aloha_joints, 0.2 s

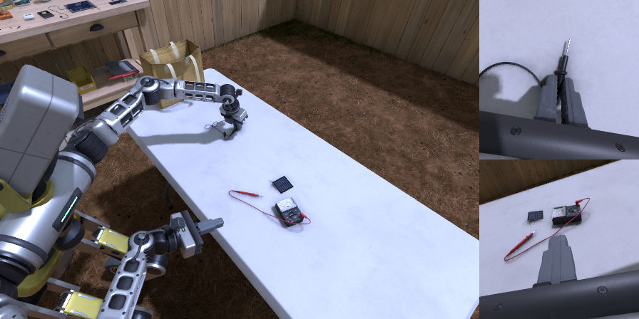R joints 95 29 -102 124 10 -57 -87, 482 48 128, 79 56 -27, 58 -82 0, 0. L joints 113 70 -126 65 -91 71 54, 472 609 14, 15 25 -96, 86 -51 0, 7. Torso joints 205. Camera 596 -348 804, -9 69 -72, 99 11 -2
[1.979, 1.223, -2.197, 1.138, -1.586, 1.231, 0.951, 0.07, 1.652, 0.511, -1.781, 2.157, 0.171, -1.001, -1.524, 0.00, 0.205]

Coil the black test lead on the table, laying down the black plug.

[1.939, 1.207, -2.167, 1.101, -1.587, 1.234, 0.979, 0.00, 1.652, 0.509, -1.782, 2.154, 0.170, -1.000, -1.524, 0.00, 0.205]
